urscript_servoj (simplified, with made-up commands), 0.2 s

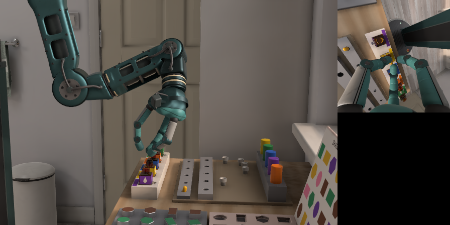R joints -7 5 110 -38 -110 -147, 339 -39 99, -42 -11 -90, -62 76 20, 14, tips 0 -15 153, 16 9 153, -12 7 153. Torso joints 704. Base. Camera 471 -1232 422, -7 98 -19, 100 7 0
servoj([-0.1281, 0.0849, 1.9253, -0.6661, -1.9269, -2.5731])
rq_move(230)
set_thumb([0.000, -0.015, 0.153])
set_index([0.016, 0.009, 0.153])
set_middle([-0.012, 0.007, 0.153])
set_torso([0.704])
set_base([0.000, 0.000, 0.0000])

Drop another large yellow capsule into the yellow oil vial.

servoj([-0.1317, 0.0821, 1.9143, -0.6655, -1.9258, -2.5766])
rq_move(232)
set_base([0.000, 0.000, -0.0003])
